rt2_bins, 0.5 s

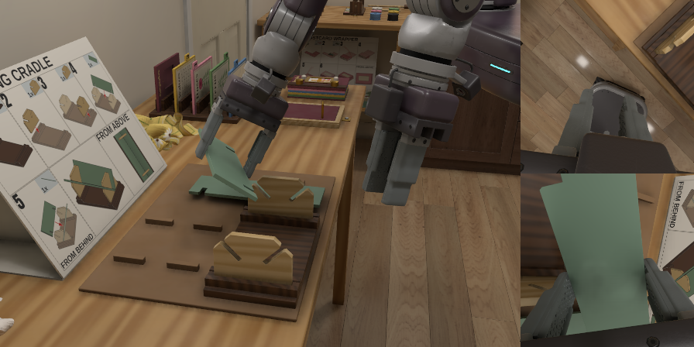R 491 -93 134, 46 8 -89, 89 -1 46, 71. L 330 169 195, 24 9 -97, 24 -97 -3, 30. Base. Camera 567 754 487, -14 -90 -41, -99 15 0

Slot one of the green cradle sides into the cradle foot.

0 140 165 123 118 108 67 90 125 147 134 129 130 141 173 128 128 128
